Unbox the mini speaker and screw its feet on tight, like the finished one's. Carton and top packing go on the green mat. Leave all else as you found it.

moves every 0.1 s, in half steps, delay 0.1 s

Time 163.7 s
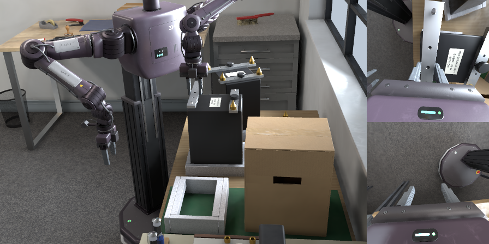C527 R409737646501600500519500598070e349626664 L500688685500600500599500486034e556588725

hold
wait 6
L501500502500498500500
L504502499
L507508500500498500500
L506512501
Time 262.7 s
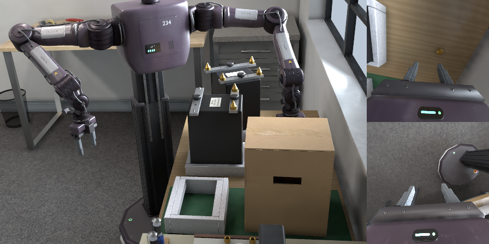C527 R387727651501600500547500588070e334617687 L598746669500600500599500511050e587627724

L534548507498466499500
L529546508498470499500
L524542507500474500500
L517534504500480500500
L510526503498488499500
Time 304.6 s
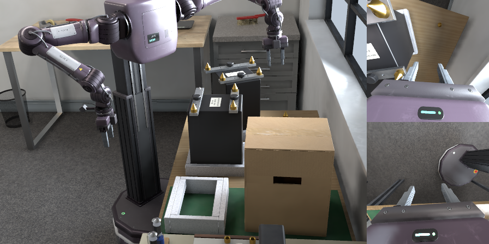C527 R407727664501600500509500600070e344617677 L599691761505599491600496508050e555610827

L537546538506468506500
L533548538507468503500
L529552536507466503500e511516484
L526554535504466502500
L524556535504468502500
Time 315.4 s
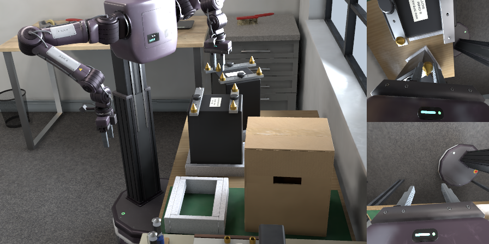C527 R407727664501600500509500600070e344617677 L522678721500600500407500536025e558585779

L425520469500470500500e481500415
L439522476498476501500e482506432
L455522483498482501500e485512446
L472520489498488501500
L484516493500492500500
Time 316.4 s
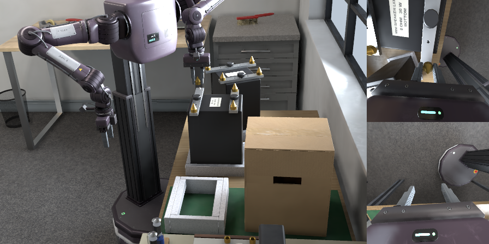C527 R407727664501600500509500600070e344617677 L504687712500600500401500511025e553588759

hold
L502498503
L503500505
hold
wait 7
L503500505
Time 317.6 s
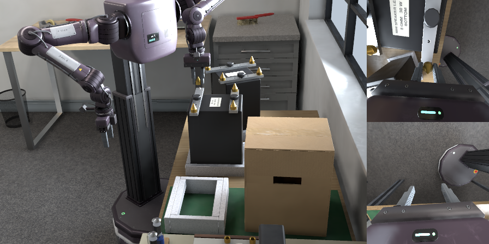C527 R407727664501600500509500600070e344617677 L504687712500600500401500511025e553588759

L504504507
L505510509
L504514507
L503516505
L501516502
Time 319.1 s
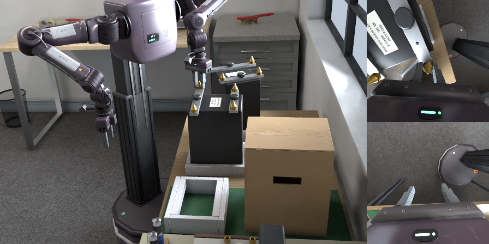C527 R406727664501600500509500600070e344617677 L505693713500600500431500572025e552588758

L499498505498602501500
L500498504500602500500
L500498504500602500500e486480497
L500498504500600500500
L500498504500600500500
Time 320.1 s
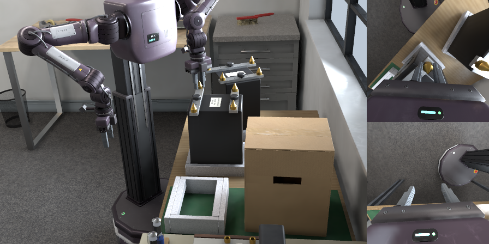C527 R407727664501600500509500600070e344617677 L505693714500600500592500539025e545576758

L500498504500600500500
L500498504500600500500
L500498504500602500500e477478497
L500498504500602500500
L500498504500602500500
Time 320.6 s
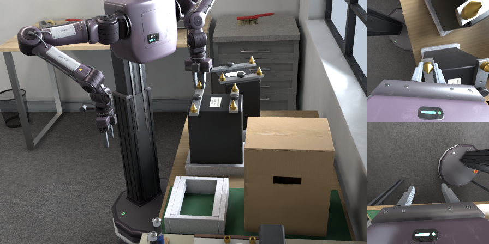C527 R407727664501600500509500600070e344617677 L505693713500600500585500447025e539571757

L500498504500602500500e476480496
L500498504500600500500
L500498504500600500500
L499498503500602500500e475482494
L499498503500602500500
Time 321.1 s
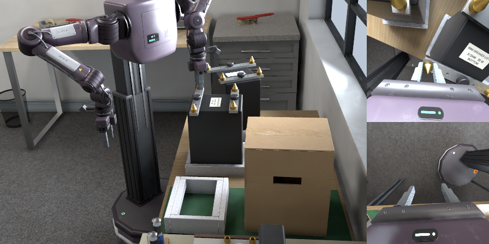C527 R407727664501600500509500600070e344617677 L505693713500600500505500400025e533566756

L499498503500602500500e471482494
L499498503500602500500
L499498503500594500500
L500498504500558500500
hold
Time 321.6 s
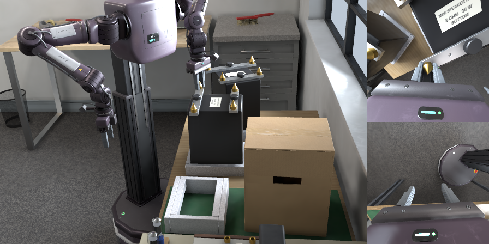C527 R407727664501600500509500600070e344617677 L505693713500600500429500429025e527563755

hold
L500498504500500500500
hold
L500498504500500500510
hold
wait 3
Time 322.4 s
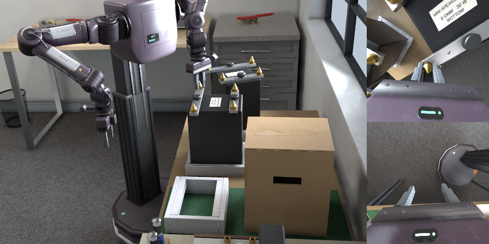C527 R407727664501600500509500600070e344617677 L505693713500600500428500431035e527562755

hold
L500500500500492500500
L498498501500456500500e508504498
L498498504500416500500
L499498505498400501500
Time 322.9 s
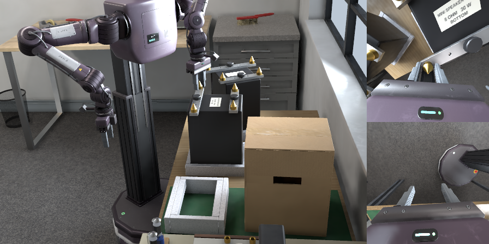C527 R407727664501600500509500600070e344617677 L505692713500600500446500416035e529564755

L500500504498398501500e526516505
L502498503500398500500
L499498503500396500500
L498500501500396500500
L499500503500398500500e521518499
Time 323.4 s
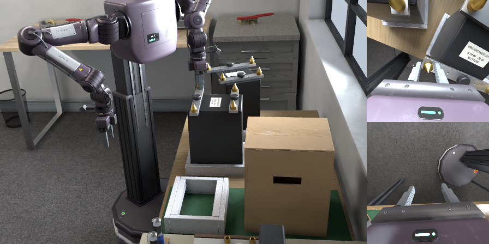C527 R407727664501600500509500600070e344617677 L505692714500600500540500408035e537569757

L499498503500398500500
L500498504500396500500
L500500504500396500500e520520502
L500500504500398500500
L499500503500398500500
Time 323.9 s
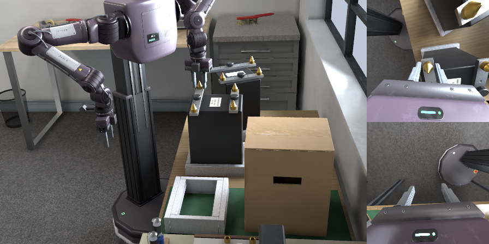C527 R407727664501600500509500600070e344617677 L505692714500600500598500482035e543574758

L499500503500396500500e516520500
L501498502500396500500
L501498502500398500500
L499498503500398500500e513518499
L499500503500398500500
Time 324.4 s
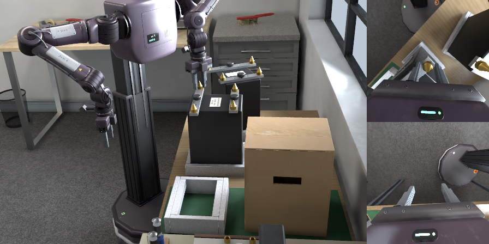C527 R407727664501600500509500600070e344617677 L505692713500600500569500572035e547580758

L499500503500396500500
L500500504500396500500e512520500
L499498503500398500500
L499498503500398500500
L499500503500396500500e509518499
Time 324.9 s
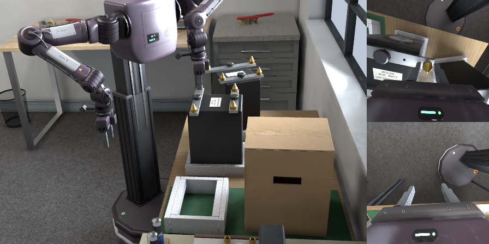C527 R407727664501600500509500600070e344617677 L505692713500600500479500598035e551585759

L502500503500396500500
L499500503500398500500
L499500503500398500500e508518498
L499498503501398502500
L500498504500404500500
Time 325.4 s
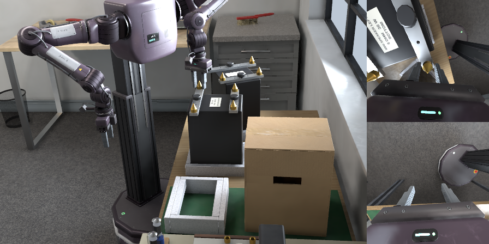C527 R407727664501600500509500600070e344617677 L505693713500600500407500537035e554590759

L500500504500440500500
L499500503500480500500
hold
L499498503500500500481
hold
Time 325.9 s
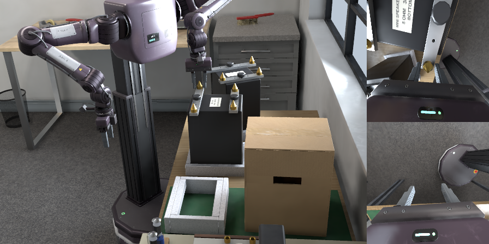C527 R407727664501600500509500600070e344617677 L505693713500600500400500501035e555592759

hold
hold
hold
hold
L499500503500508500500
L499500503500546500500e493486497
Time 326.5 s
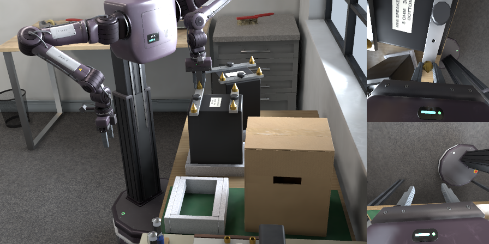C527 R407727664501600500509500600070e344617677 L505692713500600500400500503025e555592759

L499500503500586500500
L499500503500602500500
L499500503500606500500e490480499
L499500503500608500500
L499500503500606500500e489478497
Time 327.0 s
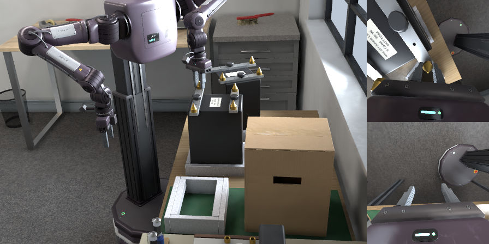C527 R407727664501600500509500600070e344617677 L505692713500600500442500582025e552587758

L499500503498606501500
L499500503500606500500e487478498
L500500504500606500500
L500500504498608501500e485480498
L499500505500608500500
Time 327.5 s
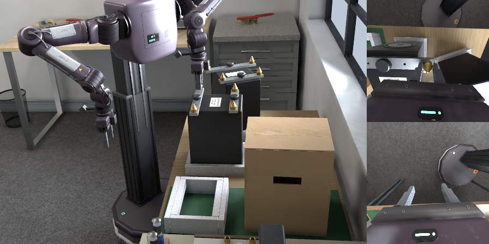C527 R407727664501600500509500600070e344617677 L505692713500600500539500592025e548581758

L499500505500606500500
L499500505500606500500e485480498
L499500505500606500500
L499500505500608500500e482478497
L500500504500608500500
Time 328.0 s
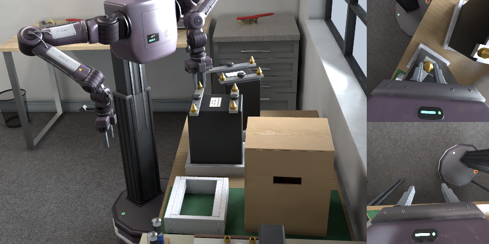C527 R407727664501600500509500600070e344617677 L505693713500600500599500516025e543575757

L500500504500606500500
L500500504500606500500e479478496
L500500504500606500500
L500500504500606500500
L500500504500608500500e476480496
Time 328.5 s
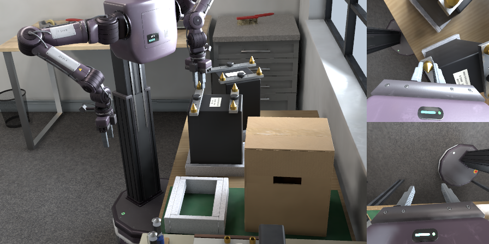C527 R407727664501600500509500600070e344617677 L505693713500600500566500425025e538570757

L500500504500608500500
L500500504500606500500e474480495
L500500504500606500500
L500500504500606500500
L500500504500606500500e470482493
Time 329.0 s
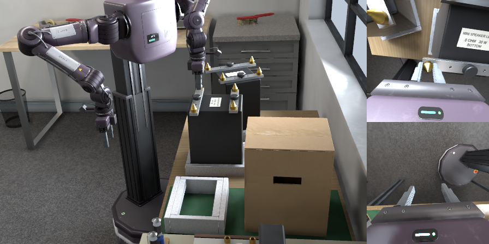C527 R407727664501600500509500600070e344617677 L505693713500600500471500404025e531565756

L500500504500606500500
L500500504500600500500
L500500504500562500500
L499500503500522500500
hold
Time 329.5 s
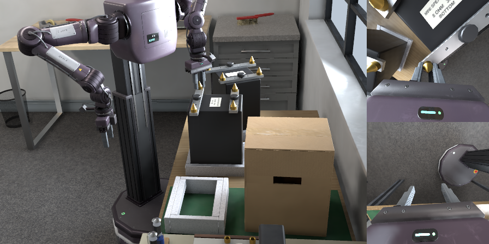C527 R407727664501600500509500600070e344617677 L505693713500600500417500445025e525562755

hold
L499500503500498500510
hold
L500500504500500500500
hold
L501500502500492500500
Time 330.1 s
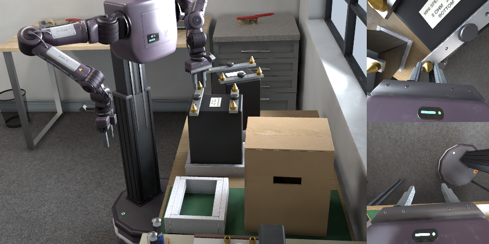C527 R407727664501600500509500600070e344617677 L505693714500600500417500445035e526562755

L501498502500456500500
L501498502500418500500e518510503
L501500502500402500500
L499500503500398500500
L499498503500396500500
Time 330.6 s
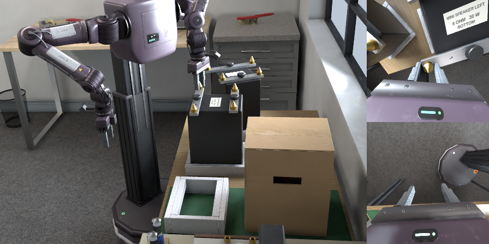C527 R407727664501600500509500600070e344617677 L505693714500600501464501407035e531565756

L499498503500396500500e523516503
L499500503500398500500
L499500503500398500500
L499498503499396498500
L500498504499396498500e519516500
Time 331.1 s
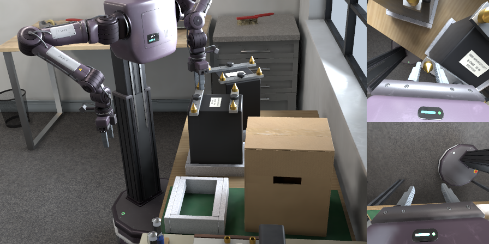C527 R407727664501600500509500600070e344617677 L505693713500600500558500418035e538570757

L500500504500398500500
L499500503500398500500
L499500503500396500500e517520501
L499498503500398500500
L499498503500398500500
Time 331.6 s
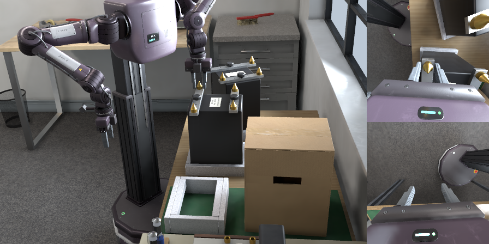C527 R407727664501600500509500600070e344617677 L505693714500600500600500503035e544575757

L501500502500396500500e516520500
L501500502500396500500
L499498503500398500500
L500500504500398500500e512518500
L499500503500396500500
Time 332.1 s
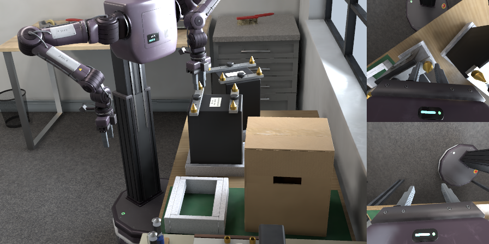C527 R407727664501600500509500600070e344617677 L505693713500600500553500585035e548581758

L499498503500398500500
L499498503500398500500
L500500504500396500500e508518498
L499500503500404500500
L499500503500442500500
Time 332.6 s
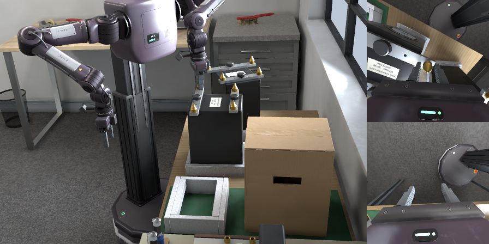C527 R407727664501600500509500600070e344617677 L505693714500600500460500591035e552586759

L499500503500480500500
hold
L499498503500500500481
hold
hold
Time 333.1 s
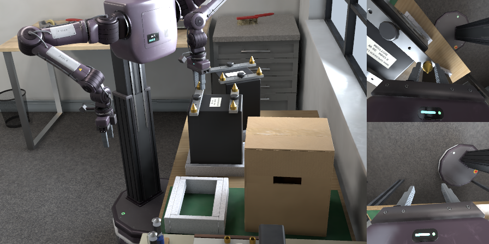C527 R407727664501600500509500600070e344617677 L505693713500600500444500583035e552587759

hold
L500500504
hold
L500500504500508500500
L500500504500544500500
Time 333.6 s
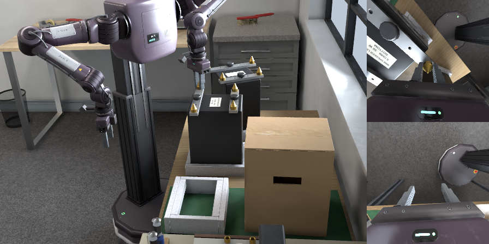C527 R407727664501600500509500600070e344617677 L505693713500600500446500584025e552587759

L500500504500582500500e488482496
L500500504500600500500
L500500504500602500500
L500500504500604500500e484480496
L500500504500604500500
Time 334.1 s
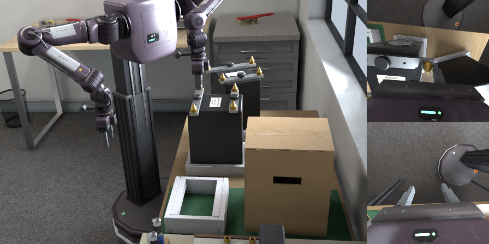C527 R407727664501600500509500600070e344617677 L505693713500600500532500595025e549582758

L500500504500604500500
L500500504498602501500e485480498
L500500504498602501500
L500500504500604500500
L500500504500604500500e480478494
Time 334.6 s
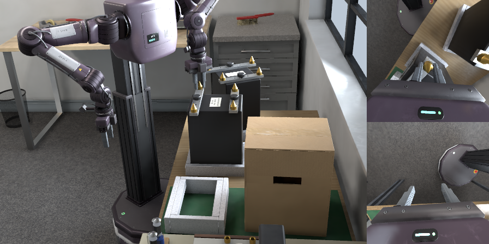C527 R407727664501600500509500600070e344617677 L505693713500600500597500526025e545577757

L500500504498604501500
L500500504498604501500
L500500504500602500500e478480495
L500500504500602500500
L500500504500604500500
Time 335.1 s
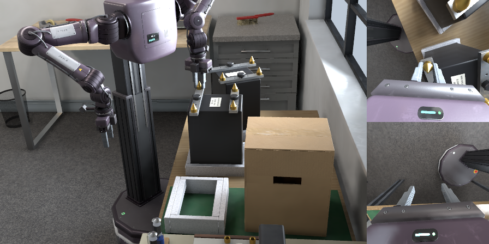C527 R407727664501600500509500600070e344617677 L505693713500600500575500434025e539571757

L500500504500604500500e473480493
L500500504500604500500
L500500504500604500500
L500500504500602500500
L500500504500602500500e470482493
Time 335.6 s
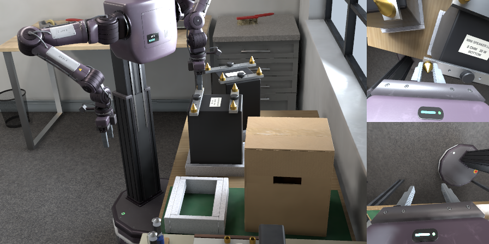C527 R407727664501600500509500600070e344617677 L505693713500600500487500401025e532566756

L500500504500604500500
L499500503500604500500
L499500503500596500500
L500500504498560501500
hold
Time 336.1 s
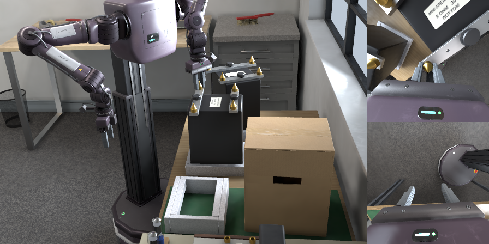C527 R407727664501600500509500600070e344617677 L505693713500600500417500444025e526562755

L500500504500502500500
hold
L499500503500500500510
hold
hold
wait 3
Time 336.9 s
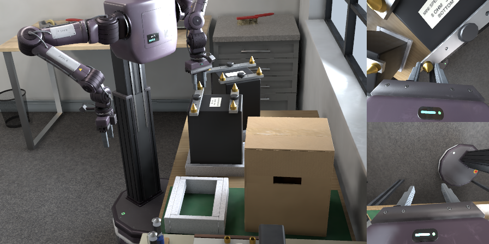C527 R407727664501600500509500600070e344617677 L505693713500600500416500445035e526562755

L499498503500492500500
L500498504500456500500e507504500
L502500503500418500500
L501500502500400500500
L501498502500398500500
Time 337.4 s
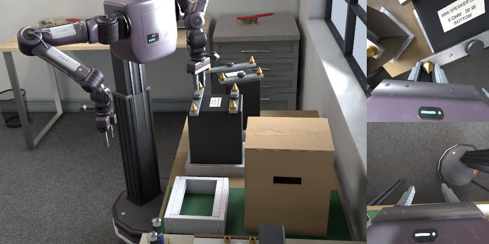C527 R407727664501600500509500600070e344617677 L505693713500600501455500411035e530564755

L499498503499398498500e523516503
L498500504499398498500
L499500503500396500500
L499498503500396500500e524518502
L502498503500398500500
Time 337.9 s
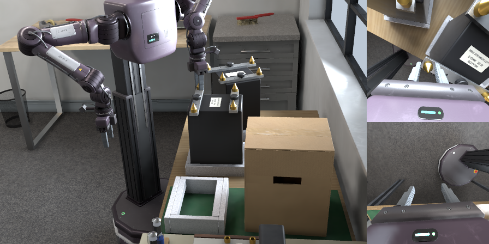C527 R407727664501600500509500600070e344617677 L505693713500600500549500413035e537569756

L500500504500398500500e520518502
L499500503500396500500
L499498503500396500500
L499500503500398500500e519518500
L499500503499398498500
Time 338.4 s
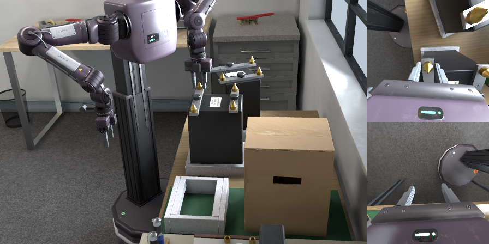C527 R407727664501600500509500600070e344617677 L505693714500600500600500492035e543575757

L499500503499396498500
L499498503500396500500e517520501
L501498502500398500500
L501500502500398500500
L500500504500396500500e513520502
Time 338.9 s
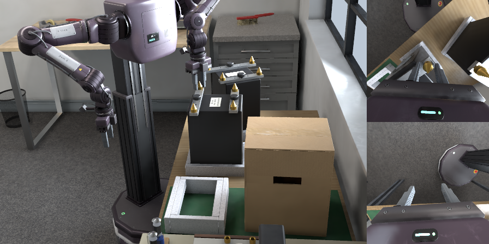C527 R407727664501600500509500600070e344617677 L505693713500600500562500578035e548581758

L500498504500396500500
L499498503500398500500
L499500503500398500500e511518498
L499500503500398500500
L499500503500404500500
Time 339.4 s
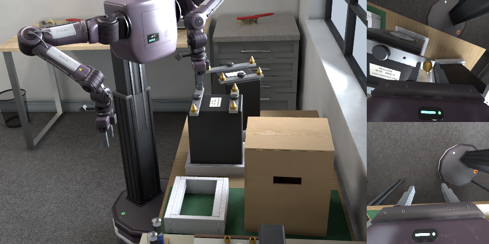C527 R407727664501600500509500600070e344617677 L505693713500600500469500595035e551586758

L499500503500440500500
L499498503500480500500
hold
L500500504500500500465
hold
hold
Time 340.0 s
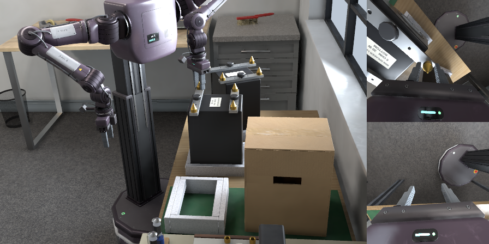C527 R407727664501600500509500600070e344617677 L505693714500600500445500583035e552588758

hold
hold
L499498503
L499498503500508500500
L499498503500544500500e492486498
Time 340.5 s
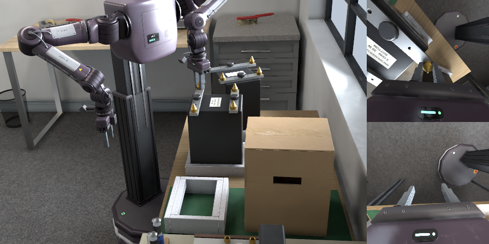C527 R407727664501600500509500600070e344617677 L505693713500600500446500584025e552588758

L499498503500580500500
L499498503500596500500
L499498503500600500500e486478497
L499498503500602500500
L498498504500600500500
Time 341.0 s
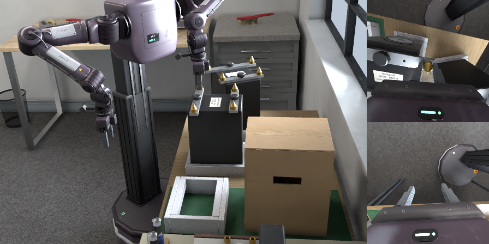C527 R407727664501600500509500600070e344617677 L505693713500600500521500598025e549582758

L499498505498600501500e485480498
L499498505498602501500
L499498505500602500500
L500498504500600500500e482480497
L500498504500600500500
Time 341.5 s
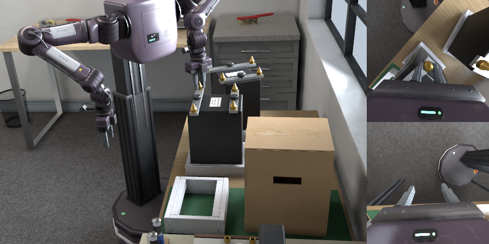C527 R407727664501600500509500600070e344617677 L505693713500600500592500539025e545577757

L500498504500600500500
L500498504500600500500e480480498
L500498504500602500500
L500498504500602500500
L500498504500600500500e478478495
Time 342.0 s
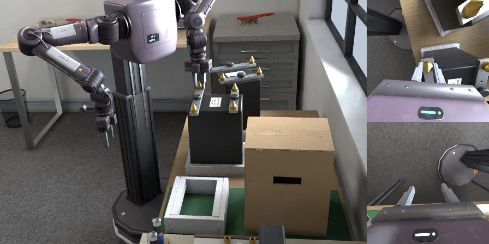C527 R407727664501600500509500600070e344617677 L505693713500600500585500447025e540572756

L500498504500600500500
L500498504500602500500
L499498503500604500500e475482497
L499500503498604501500
L499500503500602500500e471480494
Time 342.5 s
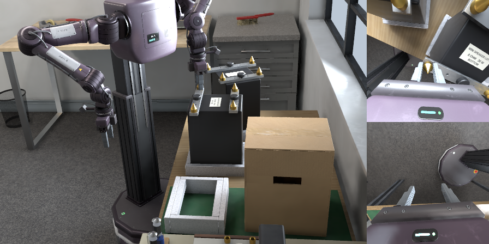C527 R407727664501600500509500600070e344617677 L505693713500600500506500400026e533567756

L498498504500596500500
L500498504500560500500
L500498504500524500500
hold
hold
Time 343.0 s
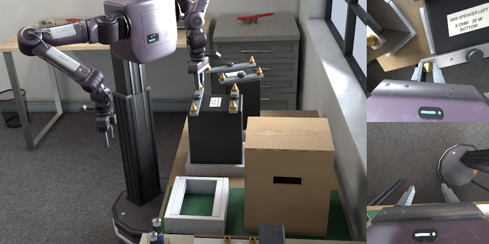C527 R407727664501600500509500600070e344617677 L505693713500600500453500412025e529564755

L499498503500502500513
hold
hold
hold
hold
hold
